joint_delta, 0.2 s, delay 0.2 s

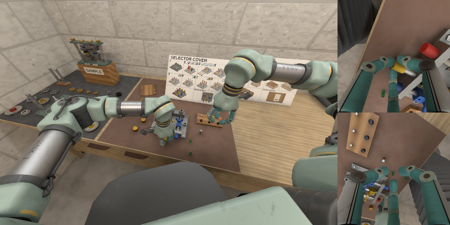R joints 107 64 -97 128 -116 112 55, 376 -300 992, 0 0 -100, -88 47 0, 23, tips 0 -20 147, 16 10 146, -16 9 146. L joints 83 5 -95 103 -131 104 101, 398 -60 856, 0 0 -100, 82 58 0, 11, tips 0 16 146, 5 -3 145, -15 -11 146. Torso joints 342. Base. Head -12 46. Camera 104 -19 1378, 67 -15 -72, -21 -98 0

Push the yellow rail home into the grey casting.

R500500500500500500500501t500499500i500500500m500500500 L504486501447510491465489t500491496i492504495m511510494 B500500500
